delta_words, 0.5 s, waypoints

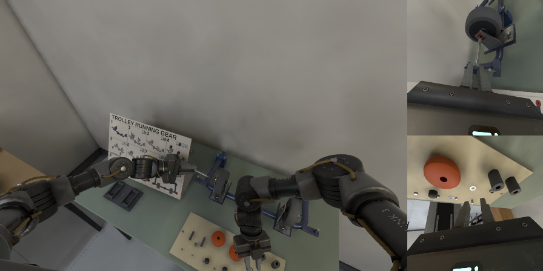R 168 766 107, 11 82 -56, 98 0 18, 24. L -44 663 430, 89 40 23, -27 86 -43, 12. Base. Camera 816, 0 73 69, 100 0 0

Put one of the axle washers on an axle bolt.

R right 0 tipaway 0 L right 5 down 12 tipnear 2 ccw 2 tipright 1 close 12 B500500500
